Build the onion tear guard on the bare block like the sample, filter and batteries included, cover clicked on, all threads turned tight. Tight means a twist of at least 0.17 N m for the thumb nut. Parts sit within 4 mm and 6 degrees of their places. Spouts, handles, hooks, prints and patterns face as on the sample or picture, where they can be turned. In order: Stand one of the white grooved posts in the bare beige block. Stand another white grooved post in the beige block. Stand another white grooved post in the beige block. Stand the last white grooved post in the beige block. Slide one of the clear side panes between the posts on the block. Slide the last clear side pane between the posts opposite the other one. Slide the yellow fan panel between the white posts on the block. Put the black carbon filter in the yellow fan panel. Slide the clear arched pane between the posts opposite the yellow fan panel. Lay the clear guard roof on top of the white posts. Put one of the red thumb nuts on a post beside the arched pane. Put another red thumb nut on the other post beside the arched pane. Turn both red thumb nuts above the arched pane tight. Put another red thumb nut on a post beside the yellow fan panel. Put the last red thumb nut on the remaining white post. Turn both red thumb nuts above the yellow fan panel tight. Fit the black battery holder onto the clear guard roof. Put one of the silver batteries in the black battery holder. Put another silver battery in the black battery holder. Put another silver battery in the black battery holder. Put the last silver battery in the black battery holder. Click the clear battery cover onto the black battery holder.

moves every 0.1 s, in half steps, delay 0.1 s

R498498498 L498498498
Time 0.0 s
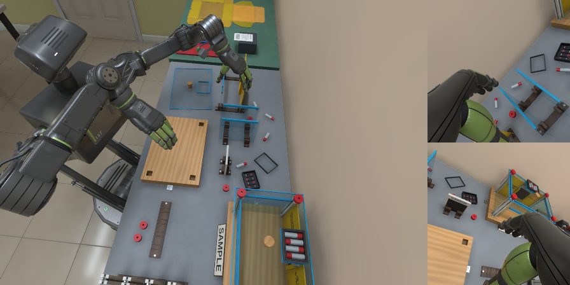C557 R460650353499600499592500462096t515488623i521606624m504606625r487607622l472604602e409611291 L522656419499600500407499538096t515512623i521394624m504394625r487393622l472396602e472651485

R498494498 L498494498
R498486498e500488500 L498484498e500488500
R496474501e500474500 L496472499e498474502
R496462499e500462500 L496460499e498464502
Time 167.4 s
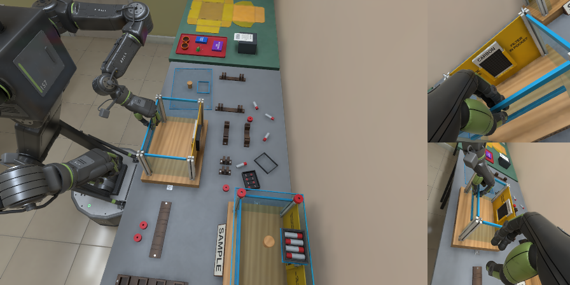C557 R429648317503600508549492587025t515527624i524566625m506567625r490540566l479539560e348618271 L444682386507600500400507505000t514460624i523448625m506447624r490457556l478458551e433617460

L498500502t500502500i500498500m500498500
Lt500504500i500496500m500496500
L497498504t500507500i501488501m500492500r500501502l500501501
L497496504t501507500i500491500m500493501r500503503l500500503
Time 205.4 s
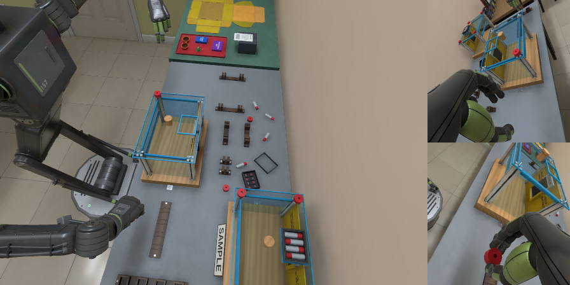C557 R438688303499600499527501596020t515524625i524559626m506558625r490542556l478541551e362632275 L444646481503600491466509593044t516482624i524424625m507424625r490460566l479461560e370615537

R501438595502532500500
R502446600500532500500
R502448602500532500500
R500450603502530500500
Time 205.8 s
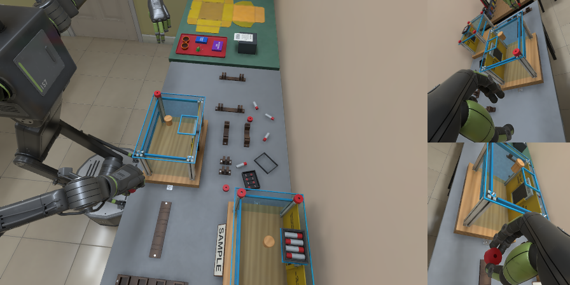C557 R439677320499600499546501589020t515524625i524559626m506558625r490542556l478541551e360628273 L444646481503600492466509593044t516482624i524424625m507424625r490460566l479461560e370614537

R500454601502530500500
R503464598502530500500
R502476587502528500500
R500494563502522500500
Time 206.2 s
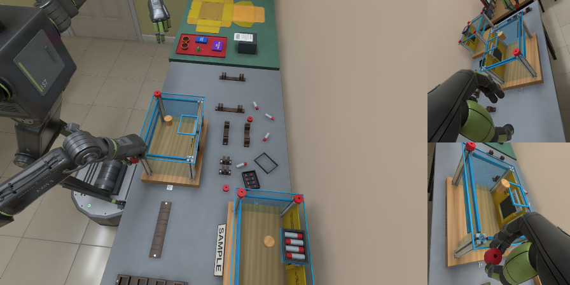C557 R439668344499600499566502575020t515524625i524559626m506558625r490542556l478541551e367629276 L444646481503600491466509593044t516482624i524424625m507424625r490460566l479461560e370614537

R499508534502514500500e523504510
R496510512
R498502502t500516496r500501500
hold
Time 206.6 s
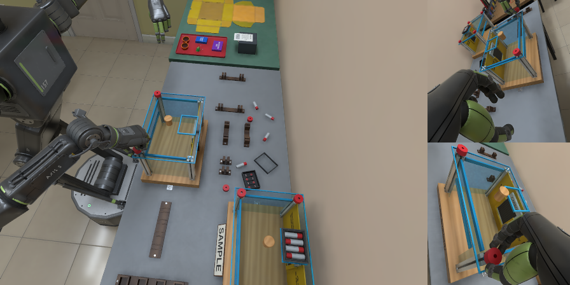C557 R440669351499600499573501569020t515524625i524559626m506558625r490542556l478541551e373630278 L444646481503600491466509593044t516482624i524424625m507424625r490460566l479461560e370615537

hold
hold
hold
R496500497
R496500497498500500500
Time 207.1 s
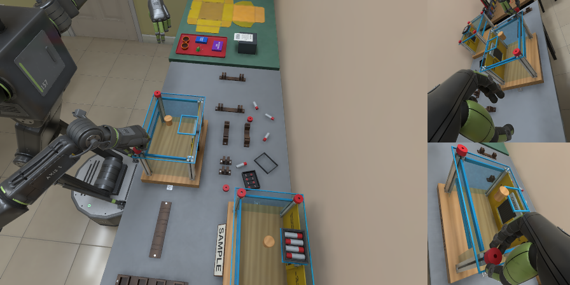C557 R440669351499600500573501569020t515524625i524559626m506558626r490543556l478541551e373630278 L444646481503600491466509593044t516482624i524424625m507424625r490460566l479461560e370615537

hold
hold
hold
R498502502
R499504504
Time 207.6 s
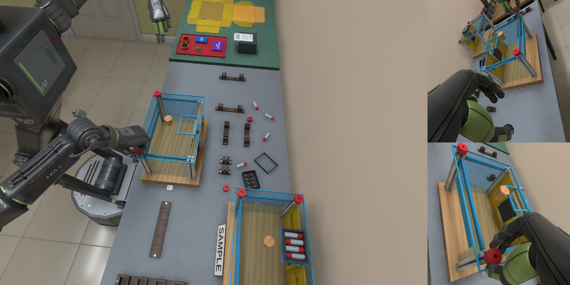C557 R440669351499600499573502569020t515524625i524559626m506558626r490543556l478541551e373630278 L444646481503600491466509593044t516482624i524424625m507424625r490460566l479461560e370615537

R499506504
R500508502498502498500
R498508500
R498508500
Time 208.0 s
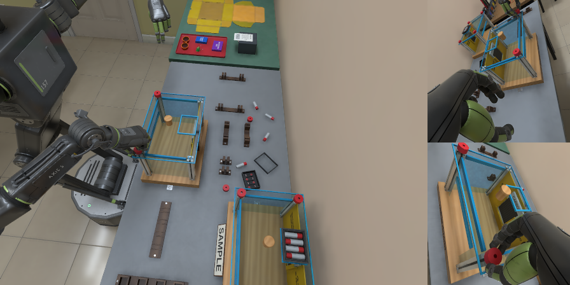C557 R440671352499600498573502568020t515524625i524559626m506558626r490543556l478541551e374631278 L444646481503600491466509593044t516482624i524424625m507424625r490460566l479461560e370615537

R498508498
R498508498
hold
R498498500
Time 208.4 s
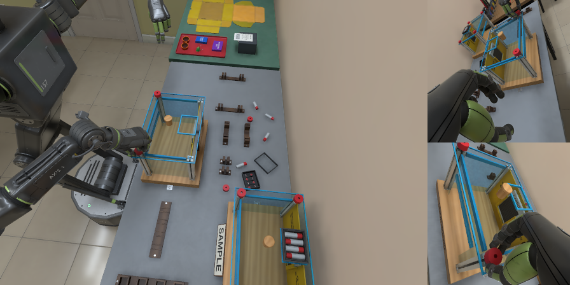C557 R440672352500600498573501568020t515524625i524559626m506558626r490543556l478541551e374632278 L444646481503600491466509593044t516482624i524424625m507424625r490460566l479461560e370615537

hold
hold
hold
hold
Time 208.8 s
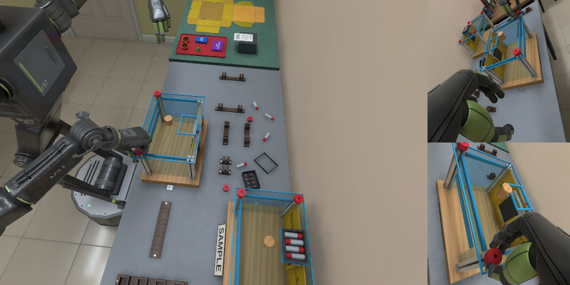C557 R440672352499600498573502568020t515524625i524559626m506558626r490543556l478541551e374632278 L444646481503600491466509593044t516482624i524424625m507424625r490460566l479461560e371615537

hold
Rt501514497i499493498m499493498
Rt500507499i500497499m500497499
R496498497t500499500i500501500m500501500
Rt500497500i500503500m500503500
Rt500496500i499504500m500504500
Rt500493499i500512499m500514499r500499502l500499502
Rt500498500i500510500m500512500r500500504l500498505
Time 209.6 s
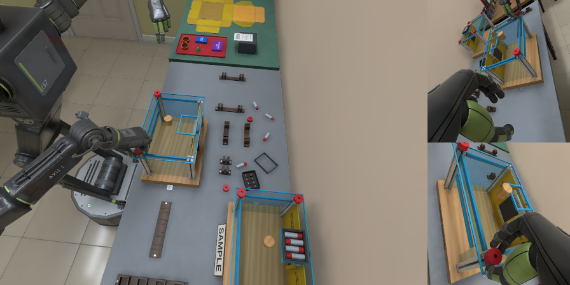C557 R440672352499600498573502568026t515521625i524562626m506561626r490543556l478541551e373631278 L444646481503600491466509593044t516482624i524424625m507424625r490460566l479461560e370615537

Rt500503500m500507500r500499503
Ri500501500m500501500r500497504
Rt500504500r500498504l501500502
R498496500r500498504
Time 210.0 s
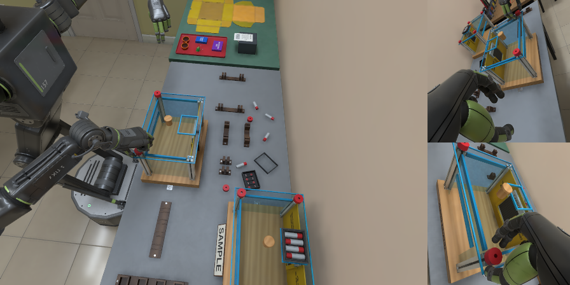C557 R440672352499600498573502568036t515520625i524571626m506572626r490541560l478539555e373631278 L444646481503600491466509593044t516482624i524424625m507424625r490460566l479461560e370615537

R498494500r500500502l501500502
R498492500r500500502l500500502
hold
Rr500500502l500500502
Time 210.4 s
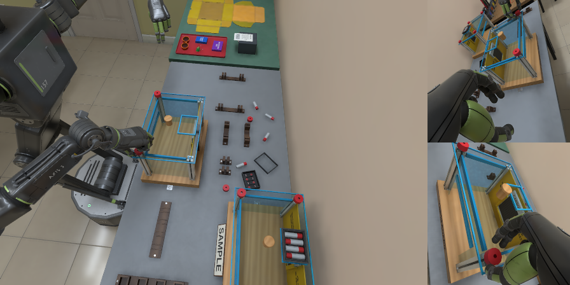C557 R440671352499600498573502568034t515522625i524571625m506571626r490540564l479539558e374631278 L444646481503600491466509593044t516482624i524424625m507424625r490460566l479461560e370615537

hold
hold
R498480500t500499500i500502500m500502500 L498500489500492500500t500499500m500501500
R498464500500498500500 L498502477500484500500t500494500i500503500m499503499r500500499l500500499
R498468500500494500500 L499504467502474502500t499497500m500503500r500501500l501500500
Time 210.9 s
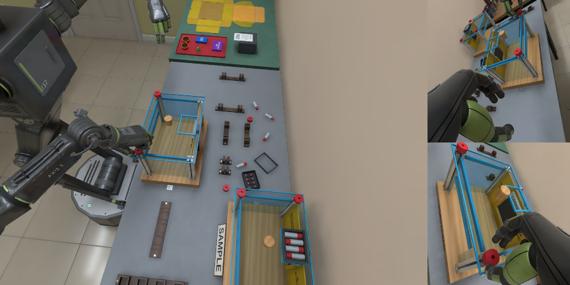C557 R440669352500600498573502568036t515521625i524572625m506572626r490540566l479539560e374631278 L444647480503600492462509592043t516482624i524424625m507424625r490460566l479461560e370615537

R498482498500490500500 L498506459502466502500t500495500m500503500r500500499l500500499
R498492498500480500500 L499508453500464500500t500501500i500499500m500499500r500500501l500500501
R498498498502468500500 L499508453500464500500i500501500m499500500
R498500498502462500500 L499508453500462502500i500501500m500500501
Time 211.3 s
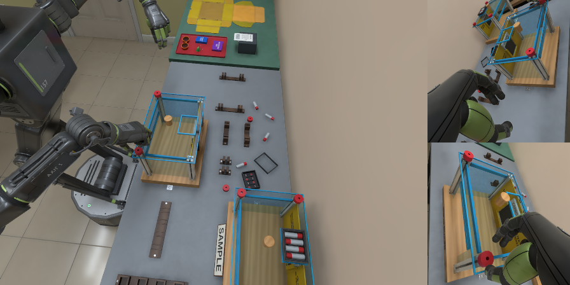C557 R440665352500600498567502574037t515521625i524573625m506573626r490540566l479539560e375630278 L445648472503600493444508582036t515478624i524426625m506427625r490460566l479461559e370615537

R498500500500462500500 L499508453502462502500i500501500m500501500
R498498500500462500500 L499508455502462502500
R496500499500462500500 L499508455500462502500r500500499
R496500499500462500500 L497508453500462502500
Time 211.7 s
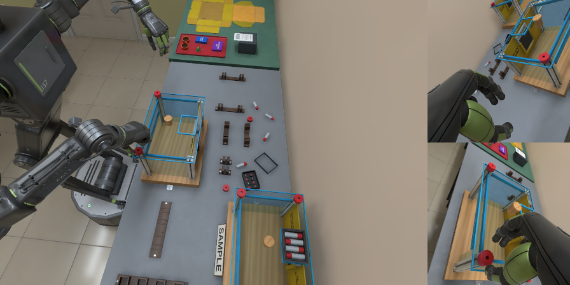C557 R440665352500600499540501591037t515521625i524573625m506573626r490540566l479539560e377631280 L445651462503600496421505561038t515480624i524427625m506427625r490460567l479461560e375613536

R496500499500462500500 L497508453500462502500
R498498498500462500500 L499506455500462502500e557474475
R498498500500460500500 L501506454500462502500e566476468
R498498500500460500500 L501506454500462500500e571476461
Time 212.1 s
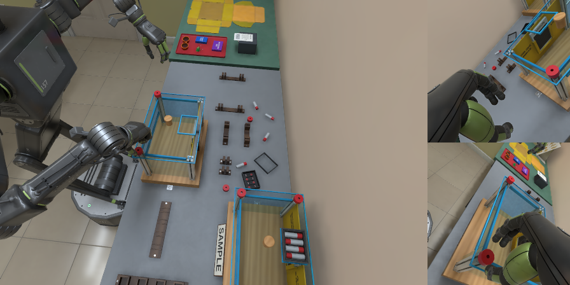C557 R440666352500600499513501599037t515521625i524573625m506573626r490540566l479539560e381632282 L445653452503600497407504537038t515480624i524427625m506427625r490460566l479461560e385610532

R498500500500462500500 L499510453500462502500
R496500499500462500500 L499508455502464502500
R496500499500462500500 L499508455502464502500
R496498499500462500500 L499506455500462502500
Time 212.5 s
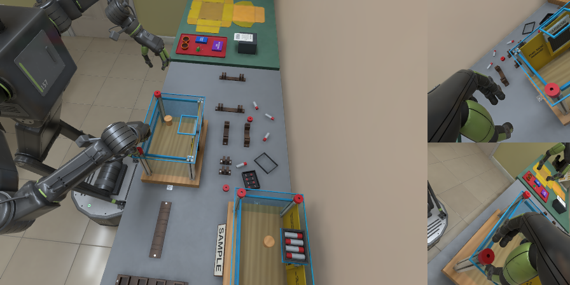C557 R440666351500600499484500599037t515521625i524573625m506573626r490540566l479539560e387633286 L446655442502600499401502511038t515480624i524427625m506427625r490460566l479461560e401605523

R498498500500462500500 L499508455500462502500
R498500500500462500500 L499508455500462500500
R498500500498462500500 L499508455502462500500e560486416
R496498499498462500500 L497510455502464502500e552488415
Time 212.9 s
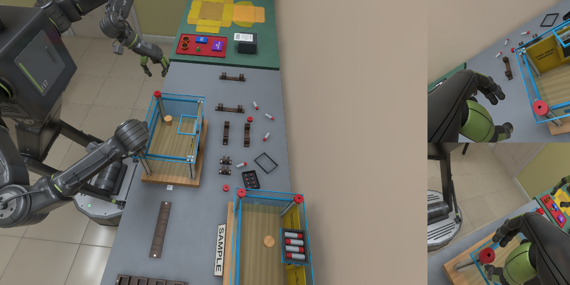C557 R440666351500600500456500590037t515521625i524573625m506573626r490540566l479539560e393634290 L446657432502600499402502482038t515480624i524427625m506427625r490460566l479461560e416602507

R496498501500462500500 L499514457500464502500e544496418
R496500501500462500500e527492523 L498522461500466502500e536506425
R498498502500462500500e527482521 L499526467500470502500e528500429
R498498502500462500500e525470518 L499528480500478500500e516492450
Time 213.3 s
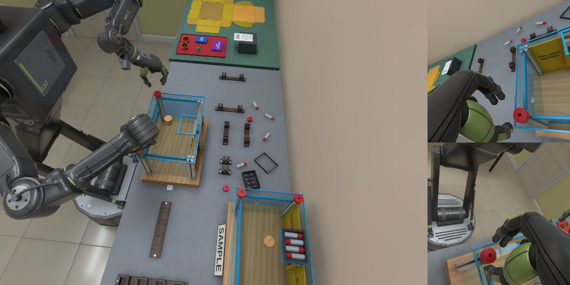C557 R439666351500600500433500574037t515521625i524573625m506573626r490540566l479539560e398634295 L446661423500600500409500458038t515480624i524427625m506427625r490460566l479461560e425601490

R498498502500462500500e523464518 L499524492500486500500e509496469
R497498504498462500500e523460518 L498514498
R497498504498462500500e523464520 L498504500500498500500
R498500502500462500500e521464520
